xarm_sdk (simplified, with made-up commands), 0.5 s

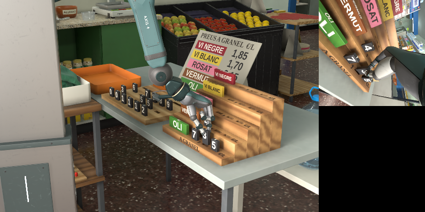R -41 -560 857, -39 -19 -90, 32 -95 5, 1, tips 15 34 125, 16 56 126, 7 44 64. Base. Camera -1323 -152 1398, 93 -18 -33, -20 -98 -1
arm.set_servo_cartesian([-41.3, -559.9, 857.1, 176.5, 25.5, 17.3])
arm.set_gripper_position(11)
arm.move_thumb(15.4, 34.1, 124.6)
arm.move_index(15.9, 56.3, 125.9)
arm.move_middle(6.6, 44.2, 64.2)
base.move(0.0, 0.0, 0.0)

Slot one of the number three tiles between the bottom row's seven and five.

arm.set_servo_cartesian([-42.0, -559.9, 844.0, 176.5, 25.3, 17.5])
arm.set_gripper_position(1)
arm.move_thumb(16.0, 42.6, 122.0)
arm.move_index(16.8, 48.7, 123.0)
arm.move_middle(6.5, 44.2, 64.0)
